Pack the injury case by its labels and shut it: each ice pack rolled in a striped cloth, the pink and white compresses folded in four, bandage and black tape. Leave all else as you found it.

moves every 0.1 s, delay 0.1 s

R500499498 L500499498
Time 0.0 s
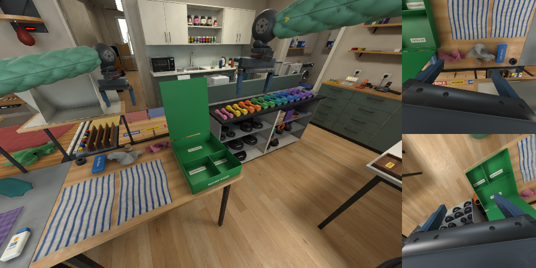C535 R551546389500600500401500483110e643473302 L398567408500600500401500483110e333529300 E490534

hold
L500498499
R500498498500501501500
R501497498500502502500
R501497498500503502500e497499504
R501497497501503503500e496498502
R501497496501504504500
R501496496500504504500e499500501
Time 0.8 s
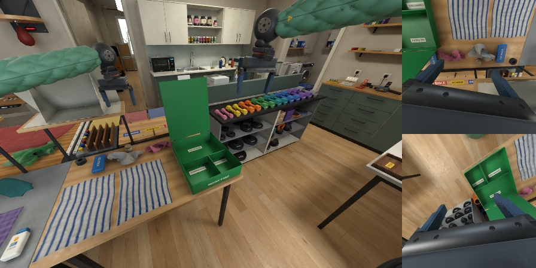C535 R551545389497600500401497487110e644473300 L398567408500600500401500483110e333529300 E490534

R502496496500505505500e499498500
R502496496500506506500e501499499
R502495496500507507500e502501498
R502494496500507507500e502501497
R502494495500508508500e503501496
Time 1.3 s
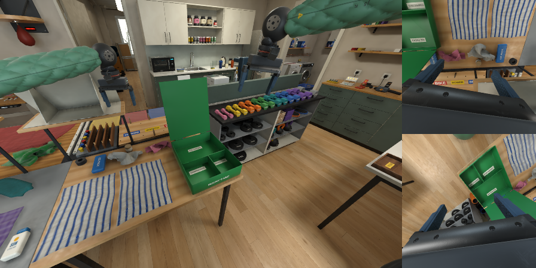C535 R552544388487599501401487497110e648473295 L398567408500600500401500483110e333529301 E490534

R502493495500509508500e504501495
R502493495500509509500e505501494
R502492496500510510500e505502493
R502491496499511511500e506502492
R502490495499511512500e507503491
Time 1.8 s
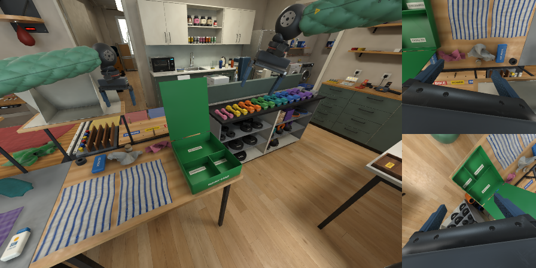C535 R554540386470595505406469515110e654474286 L398567409500600500401500483110e333529301 E490534

R502490496499512512500e507503491
R503489496499513513500e508505490
R503488497499513514500e509506489
R503487497498513514500e509506490
R504486498497514515500e509507490
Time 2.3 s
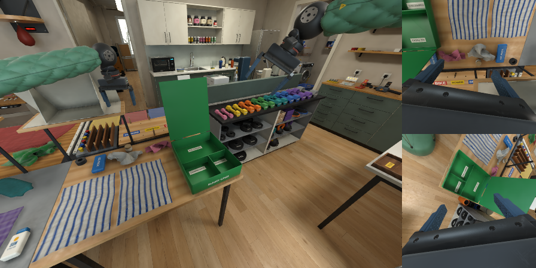C535 R555535385450586512422449536110e661478276 L398567409500600500401500483110e333529301 E490534

R504485498497515516500e510508489
R505484499497515517500e510509488
R506484500497515517500e510510489
R506483500496516518500e511512489
R507482500495516519500e511513490
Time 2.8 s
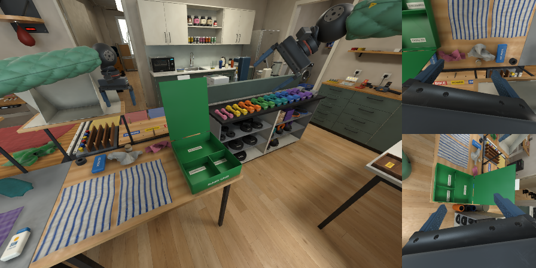C535 R558528385431568524453433557110e668484265 L398567409500600500401500483110e333529301 E490534

R508482501494516519500e511514491
R510482503494516520500e511516491
R512483503493516521500e512518491
R513483503493516521500e512519492
R514483504492516522500e512520493
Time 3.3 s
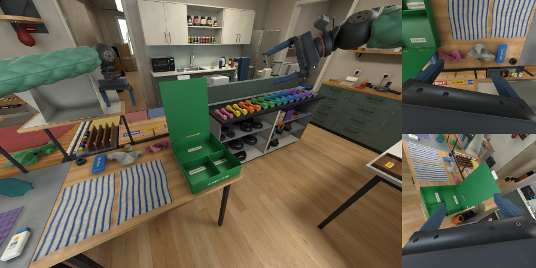C535 R563520387420547538494431572110e674491258 L398567409500600500401500483110e333529301 E490534

R515485504491515523500e511521494
R516487505491515523500e511523496
R517488506490515524500e511524497
R518490506489515524500
R519492506489514524500
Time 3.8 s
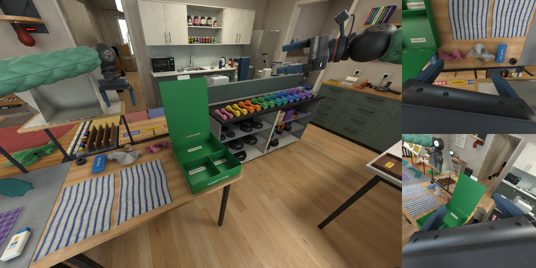C535 R571513391419520556542452577110e680503250 L398567409500600500401500483110e333529301 E490534

R519495506488513524500
R519498507487513524500
R518501507487513524500
R517504507486512525500
R515508506486511525500
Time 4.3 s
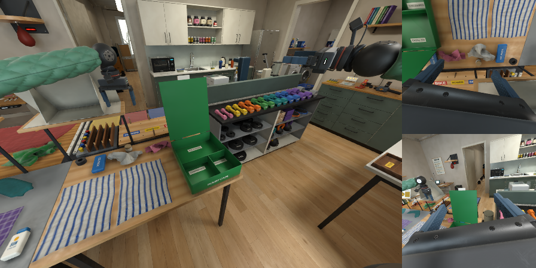C535 R582512395431501573573496569110e686516247 L398567409500600500401500483110e333529301 E490534

R514511506485511524500
R513514506484510523500
R510517505483509523500e504525513
R506520504483509523500e504527515
R503523504482509522500e503527518
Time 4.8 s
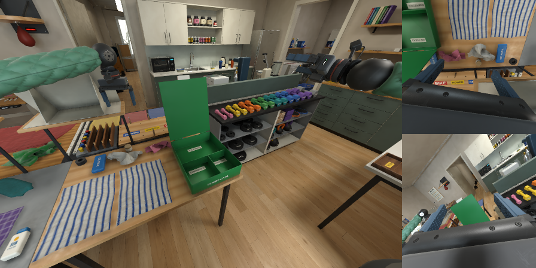C535 R590520400449497586573552545110e690533249 L398567409500600500401500483110e333529301 E490534

R500525503483508521500e502525518
R497527502482508521500e502525519
R494528501481507519500e501524521
R490529499481506518500e500524523
R487531496481506517500e499524524
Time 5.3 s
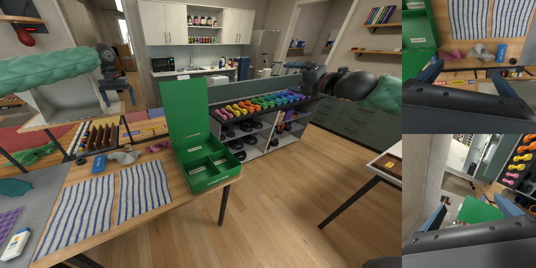C535 R590533402460508591553583516110e690541253 L398567409500600500401500483110e333529301 E490534

R485530495481506516500e498524526
R483529493480506515500e497520527
R481530491480505514500e497517526
R479530489480505512500e496515526
R478529487480504510500e495514527
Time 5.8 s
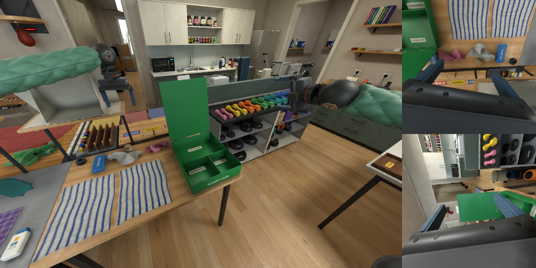C535 R582551400464530588525594479110e690550262 L398567409500600500401500483110e333529301 E490534

R477528484480504509500
R477526482481504508500
R477525480481504507500e494510527
R478523479482504505500e493507526 Le505500506
R478522477482504504500e493506527
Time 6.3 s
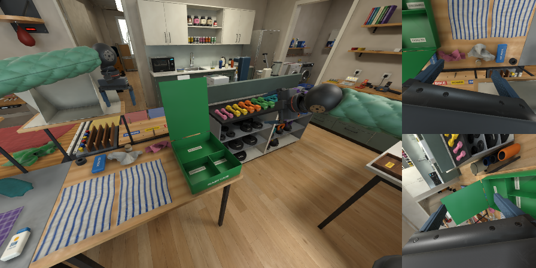C535 R571566392464554576507583445110e688555272 L398567409500600500401500483110e333529301 E490534

R477523473480504503500e492505529 Le505502506
R478520473481503502500e492503527
R482518473482503501500e492501526
R483516473483503500500e492498525 Le504500505
R486515472484503498500e492497524 Le504505506
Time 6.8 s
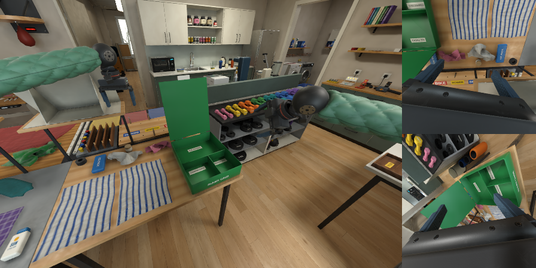C535 R560578380465574558499562421110e685556281 L398567409500600500401500483110e333529301 E490534

R487513472485503497500e491497523
R489512473486503497500e491495521
R491510474487503497500e491495520
R493508474488502496500e492497519
R494507474488502495500e492495519
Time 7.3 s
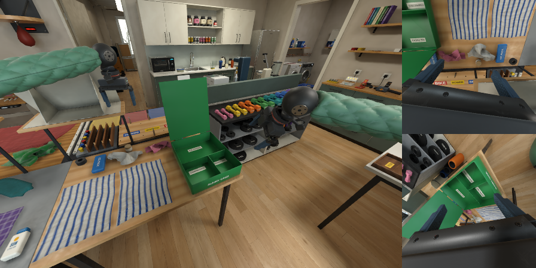C535 R555585366471588538496539408110e683553289 L398567409500600500401500483110e333529301 E490534

R495506476489502495500e491493519
R496504476490502495500e492493517
R498503478491502495500e492492515
R499503478491502494500
R500502480492502494500
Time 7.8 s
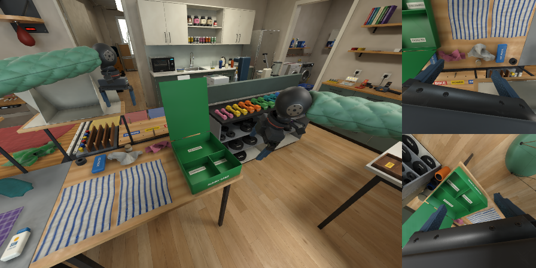C535 R553589354480596521495521402110e680550295 L398567409500600500401500483110e333529301 E490534

R500501482493502495500e492494514
R500501482493502495500e493492513
R501500483494501495500e493493512
R501500485495501495500e494493511 L499499498
R502499487495501495500
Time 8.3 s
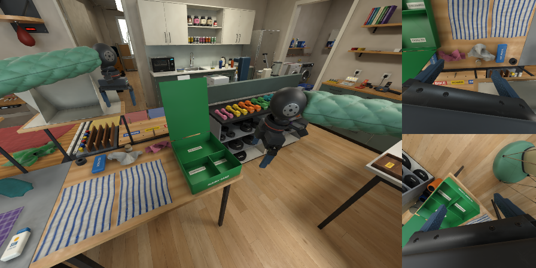C535 R554591344491599508493508401110e677546300 L398567409500600500401500483110e333529301 E490534

R501498489496501496500
R501498490496501497500
R501499491497501497500
R501499492498501497500e495495508
R501498494498500498500e495495507
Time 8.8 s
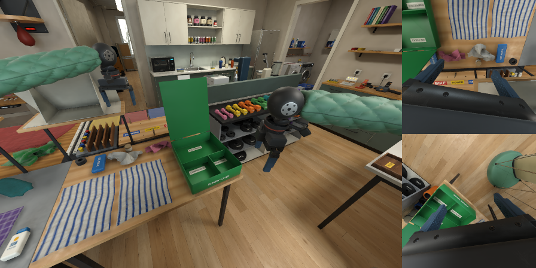C535 R555590340497600502491502400110e676545302 L398567409500600500401500483110e333529301 E490534

R500498495499500499500e497497505
hold
R500499498500500499500
hold
hold
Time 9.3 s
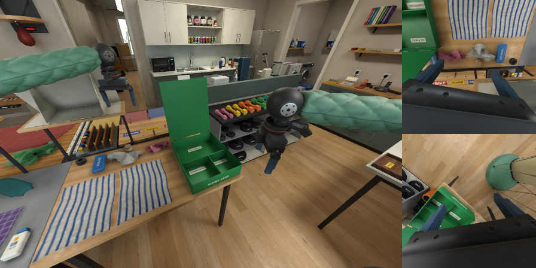C535 R555591338500600500491500400110e676543303 L398567409500600500401500483110e333529301 E490534

hold
R499498498
hold
R498497497
R498497497
hold
R499498498
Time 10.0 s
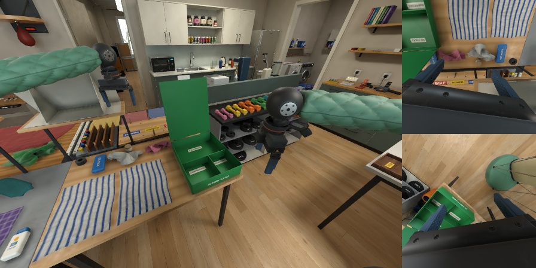C535 R555590337500600500491500400110e676543303 L398567409500600500401500483110e333529301 E490534

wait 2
L500499498
L501499498 B501500501
L502498497 B503500502
L503499497 B504500502
L505499497500501500500 B504500503
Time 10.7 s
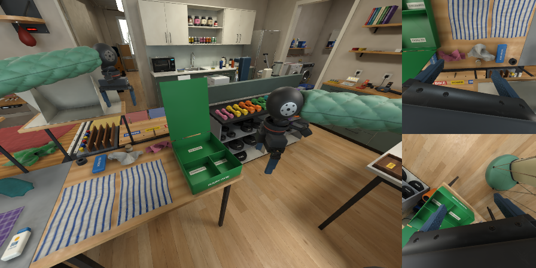C535 R555590337500600500491500400110e676543303 L399567408500600500401500483110e333529301 E490534

L506499496 B505501504
L507498494500501500500 B507501505
L507498494 B508500505
L509499494500501500500 B509500506
L511499494500502500500 B510501507
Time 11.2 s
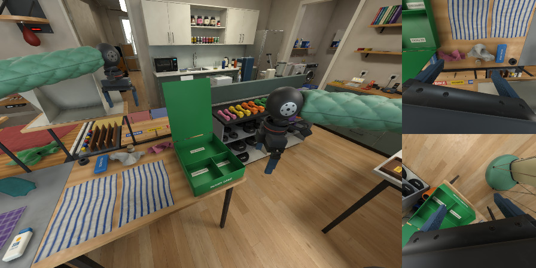C535 R555590337500600500491500400110e676543302 L403567407500600500401500485110e334529302 E490534

L512499493 B511501508
L512499492500502499500 B512501508
L513499491 B513501508
L513499491500502500500 B513501509
L515499491 B514501510
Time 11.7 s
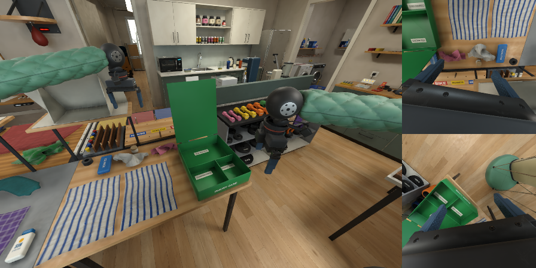C535 R555590337500600500491500400110e676543302 L410567403500600500401500488110e335529302 E490534

L515498490500502500500e506499507 B515501510
L517498489500502500500e506497506 B516501510
L516499490500502500500 B516501511
L517499489500502500500 B516501512
L517499488500503499500 B516501512
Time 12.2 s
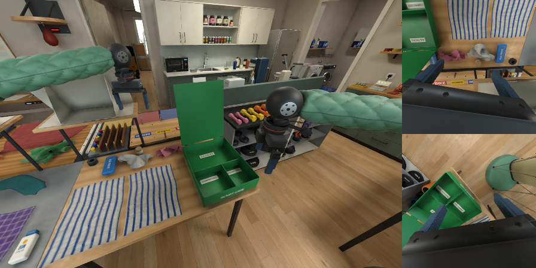C535 R555590337500600500491500400110e676543301 L419567399499600500400499492110e336527304 E490534

L518499487 B517501511
L518499487500502500500 B518501511
L518498488500503500500 B517501512
L519498487 B518501513
L517499488500502500500 B518501512
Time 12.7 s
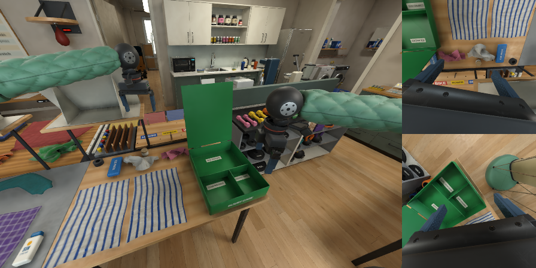C535 R555590337500600500491500400110e676543301 L429567393500600500400500497110e338527306 E490534

L517498487500503500500e508497508 B518501512
L517499487 B517501512
L517498486500502500500 B517501512
L517499486500502500500 B517501511
L516498487500503499500 B517501511
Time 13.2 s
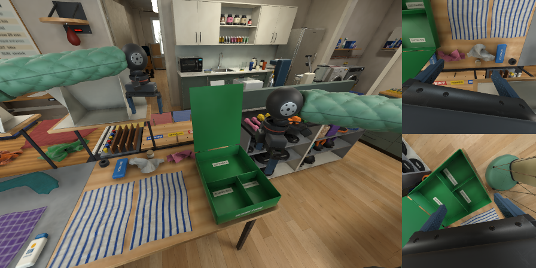C535 R555590337500600500491500400110e676543301 L439567386499600500400499500110e340526308 E490534

L515499488 B516501511
L515499488500502500500 B515501511
L515499487500502500500 B515501511
L514499487500502500500 B515501510
L513499488500502500500 B514501509
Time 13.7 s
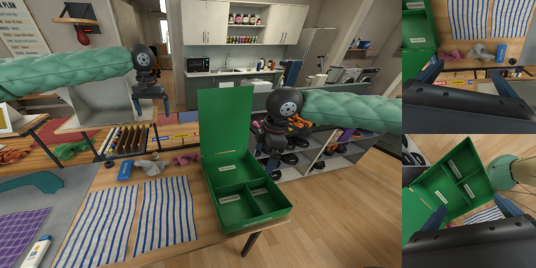C535 R554590337500600500491500400110e676543302 L447567381500600500400500505110e343525310 E490534

L512499490 B513501509
L511499490500502499500e507498506 B512501509
L510498489e507498506 B512501508
L509498490500501500500 B511501507
L509498491500501500500 B510500507
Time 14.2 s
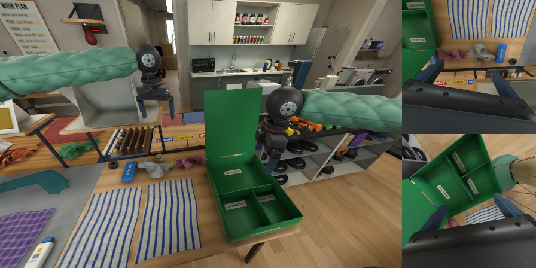C535 R554590337500600500491500400110e675543302 L453567376500600500400500507110e345524312 E490534

L508499492500502500500 B508500506
L507499492 B507501505
L505498493 B507501504
L503498494 B506500504
L503499496500501500500 B504500503
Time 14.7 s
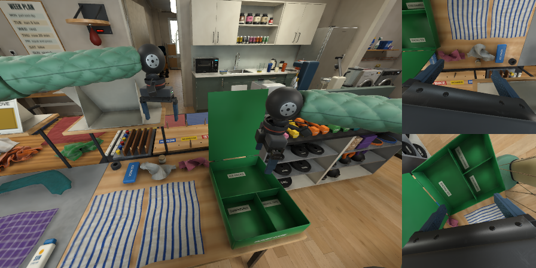C535 R554590337500600500491500400110e675543303 L458567372500600500400500509110e346523314 E490534

L503499497 B503500502
L502498496
hold
hold
hold
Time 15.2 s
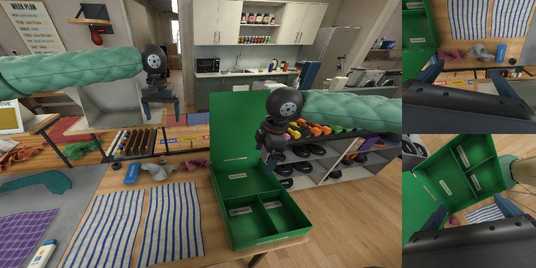C535 R554590337500600500491500400110e675543303 L459567371500600500401500510110e347523314 E490534

hold
hold
E503505
E513525
E527550
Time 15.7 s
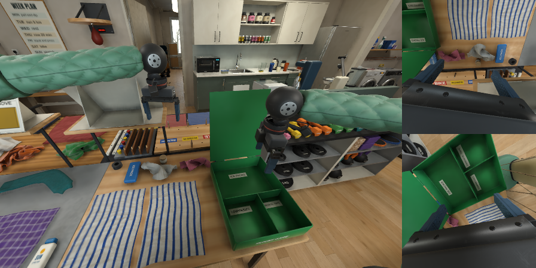C535 R555590337500600500490500400110e675543302 L460567372500600500401500511110e347523315 E491535

E537568
E535564
E524543
hold
hold
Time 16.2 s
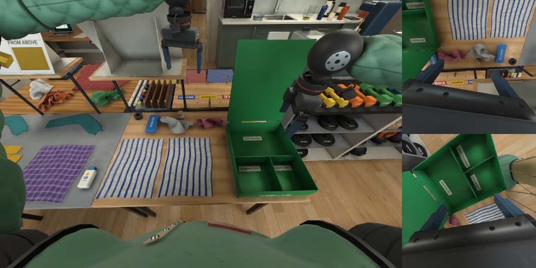C552 R571584331500600500476500403110e685537278 L482561379500600500403500526110e362517340 E500551

hold
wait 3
R499499499
R499503499e499505503 L499503498e503507503
R499510499e499512503 L499510499e503514503
R499517498e499519504 L499517499e503522503
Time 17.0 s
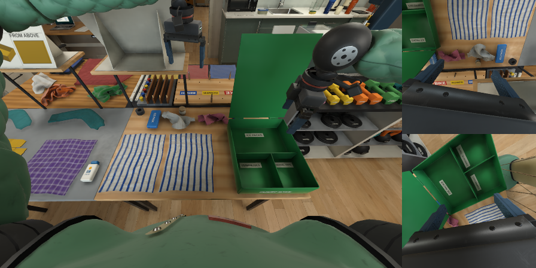C552 R572584330500600500475500403110e685536277 L483561380500600500404500526110e363516342 E500552

R499522499e499523504 L499522499e503525503
R499525499e499524504 L499525499e503527503
R499524499e499524503 L498525499e503527503
R499522499e499523503 L498523498e503526503
R498519498e499522504 L499519498e503524503
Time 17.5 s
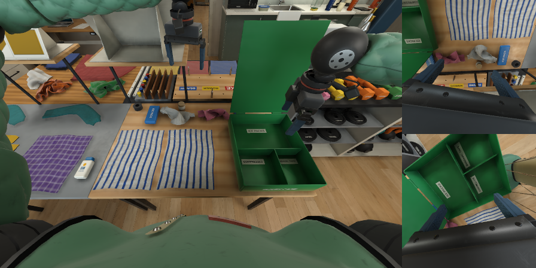C552 R572586330500600500475500403110e685537277 L483562380500600500404500526110e363517342 E500552

R498517498e499520504 L499517499e503522503
R499516499e499520504 L499517499e503522503
R499517499e499519503 L499518499e503522503
R499518499e499520503 L499518499e503522503
R499517499e499519503 L499517499e503521503
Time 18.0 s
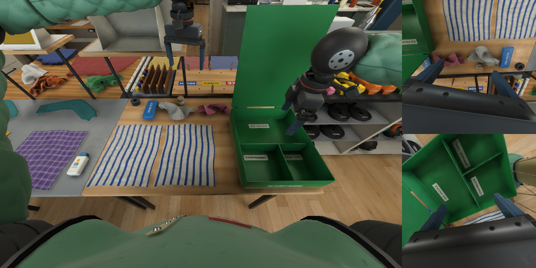C552 R572586330500600500475500403110e685537277 L483563380500600500404500526110e363518342 E500552

R499516499e499518503 L499516498e503520503
R499516499e499518503 L499516498e503521502
R499515499e499520503 L499515499e503521502
R499512499e499519504 L499513499e504520502
R499506499e499512504 L499506499e503513502
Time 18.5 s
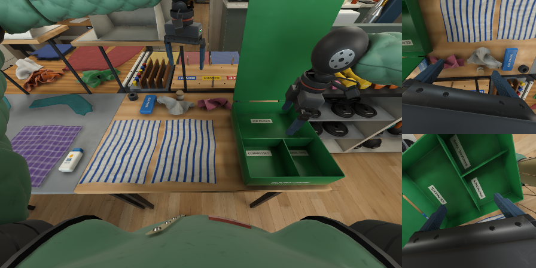C552 R572585330500600500475500403110e685537277 L483562380500600500404500526110e363517342 E500552

hold
hold
hold
hold
L500501499500500500490
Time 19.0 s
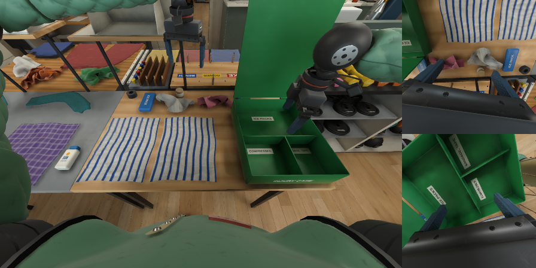C552 R572584330500600500475500403110e685536277 L483561380500600500404500526110e363516342 E500552

L503509498499498500500
L506518497498496499500
L510529497497495499500
L513537497496494498500
L515541496496493498500e513522513
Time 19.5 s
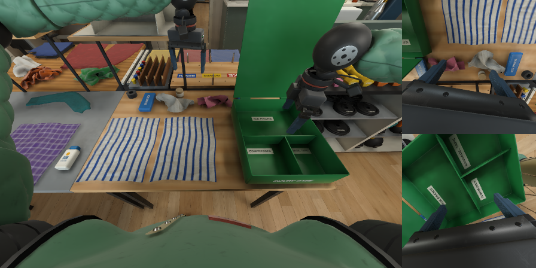C552 R572584330500600500475500403110e685536277 L486568379500600497402501522100e365520344 E500552

L515541496496492498500e513521512
L515539495496492498500e513523512
L515539495496492498500e513527512
L513535497496493498500e511524510
L511531497497494499500e511522509
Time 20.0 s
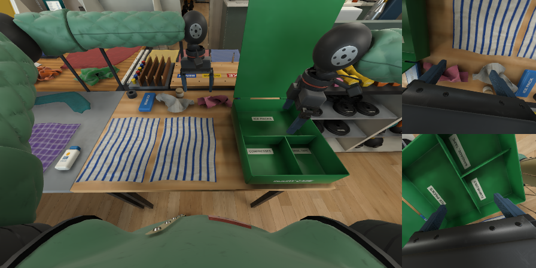C552 R572584330500600500475500403110e685536277 L494590378504599490400505508100e370531350 E500552

L508523497498496499500e510515507
L506515498499497499500
L502507499
hold
hold
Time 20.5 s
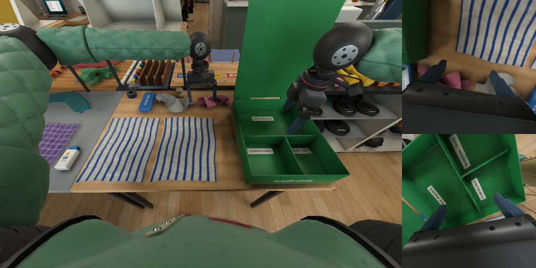C552 R572584330500600500475500403110e685536277 L499601377507599486400507500100e373537352 E500552

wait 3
L499498498
hold
hold
L498498499
hold
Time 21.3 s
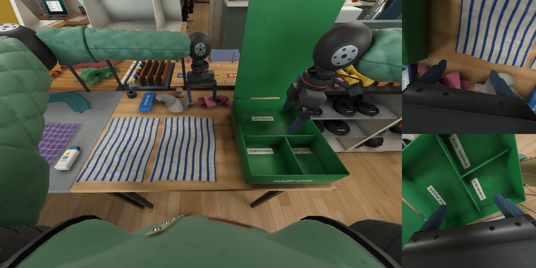C552 R572584330500600500475500403110e685536277 L499601377507599486400507500100e373537352 E500552

hold
L500499499e502519503
Le503534504
Le502539503
Re499504503 Le503537502
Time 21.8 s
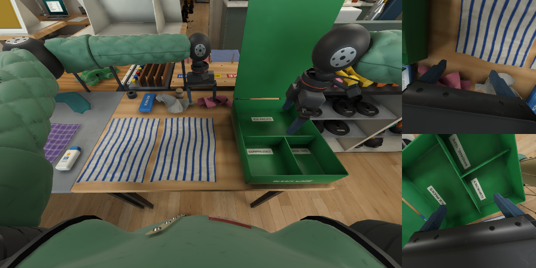C552 R572585330500600500475500403110e685537277 L499602377507599486400507500100e373545352 E500552

Le505537502
Le505538501
Le508538501
Le508537500
L499499499e508538499
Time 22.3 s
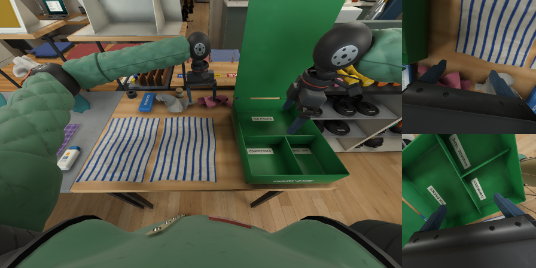C552 R572584330500600500475500403110e685537277 L499601377507599486400507500100e374562352 E500552

Le511538499
Le513536499
Le513537498
Le514536497
Le515534497
